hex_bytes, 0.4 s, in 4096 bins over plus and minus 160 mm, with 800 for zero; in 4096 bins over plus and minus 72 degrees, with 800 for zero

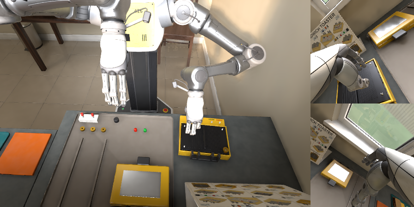R -96 393 392, 0 100 0, -4 0 -100, 104, tips 9 -10 133, 25 112 135, 7 113 135, -11 113 131. L 148 707 453, 1 100 0, 1 0 100, 33, tips 15 -26 134, 25 -75 135, 7 -75 135, -11 -43 71. Base. Camera 836, 0 77 64, 100 0 0

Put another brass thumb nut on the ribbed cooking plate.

800800800800800800000800800800800800800800800800800800800C9C7F48187FE8079D6AEE800800800800800800800800800800800800800800800
